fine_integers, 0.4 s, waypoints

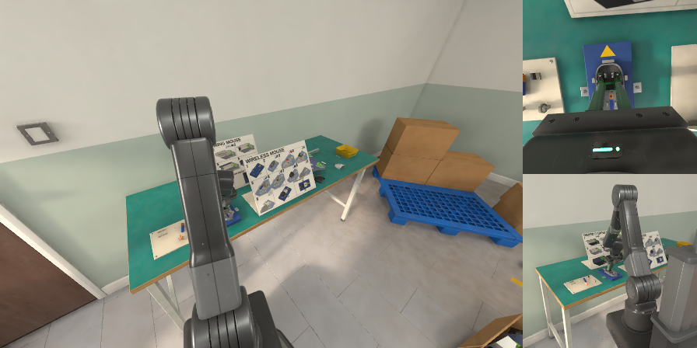R 574 -71 57, 33 8 -94, 24 -97 0, 20. Base. Head -20 34. Camera -84 -31 687, 77 -28 -57, -35 -94 0
57388,-7108,5659,-30325,-3640,-5252,2020,0,0,0,-3523,6006

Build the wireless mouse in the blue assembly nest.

56081,-919,8436,-30552,-2553,-5270,2384,4,-2,-1,-3523,6006
